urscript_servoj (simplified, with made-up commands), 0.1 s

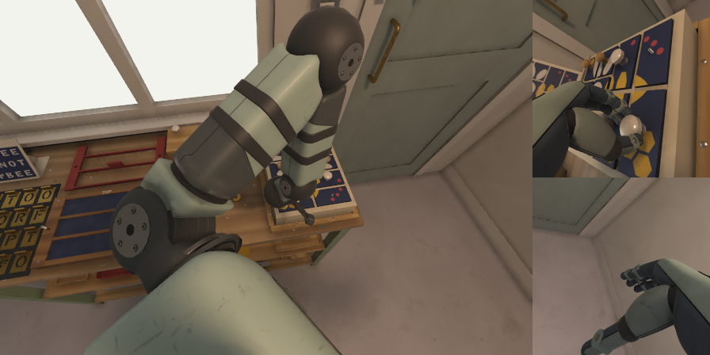R joints 153 -12 -61 123 -57 -9 -17, 430 -359 358, 0 0 -100, 100 0 0, 81, tips 13 -10 103, 18 89 104, 3 90 105, -11 90 102. L joints 122 -1 14 141 35 49 39, 373 208 103, -1 1 -100, -97 -24 1, 21, tips 13 -23 104, 20 -56 105, 5 -57 105, -9 -35 49. Torso joints 795. Base. Head 47 58. Camera 101 48 713, 36 38 -85, 73 -69 0
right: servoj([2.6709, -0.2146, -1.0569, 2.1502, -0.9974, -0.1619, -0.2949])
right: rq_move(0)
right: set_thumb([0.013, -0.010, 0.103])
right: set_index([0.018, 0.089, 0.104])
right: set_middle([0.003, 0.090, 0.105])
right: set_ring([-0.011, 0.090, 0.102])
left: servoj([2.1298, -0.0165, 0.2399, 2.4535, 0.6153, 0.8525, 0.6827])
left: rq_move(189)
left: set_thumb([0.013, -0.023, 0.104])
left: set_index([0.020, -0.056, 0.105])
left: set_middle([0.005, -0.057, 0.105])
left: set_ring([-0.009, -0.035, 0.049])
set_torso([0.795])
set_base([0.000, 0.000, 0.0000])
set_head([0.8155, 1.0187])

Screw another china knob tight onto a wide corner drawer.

right: servoj([2.6715, -0.2166, -1.0569, 2.1506, -0.9973, -0.1625, -0.2938])
left: servoj([2.1538, 0.3655, 0.1569, 2.4545, 0.2120, 0.9263, -0.1754])
left: rq_move(236)
left: set_thumb([0.014, -0.038, 0.100])
left: set_index([0.019, -0.047, 0.103])
left: set_middle([0.005, -0.049, 0.103])
left: set_ring([-0.009, -0.035, 0.048])
set_base([0.000, 0.000, -0.0004])
set_head([0.8143, 1.0183])
